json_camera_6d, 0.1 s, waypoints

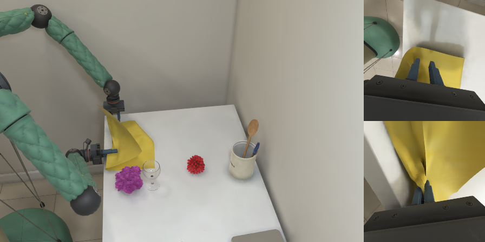R -346 161 1922, 98 -11 18, 4 -74 -67, 4. L -367 1 2056, 0 83 55, 99 -8 12, 24. Camera 1446, 1 -74 -67
{"right": {"position": [-0.346, 0.161, 1.922], "rotation": [-0.210, -0.664, 0.718, 0.041, -0.739, -0.672], "gripper": 0.004}, "left": {"position": [-0.367, 0.001, 2.056], "rotation": [-0.140, -0.545, 0.827, 0.990, -0.080, 0.115], "gripper": 0.024}}

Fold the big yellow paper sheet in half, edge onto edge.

{"right": {"position": [-0.346, 0.161, 1.921], "rotation": [-0.210, -0.664, 0.718, 0.033, -0.739, -0.673], "gripper": 0.007}, "left": {"position": [-0.374, 0.005, 2.054], "rotation": [-0.143, -0.583, 0.800, 0.979, 0.038, 0.202], "gripper": 0.000}}
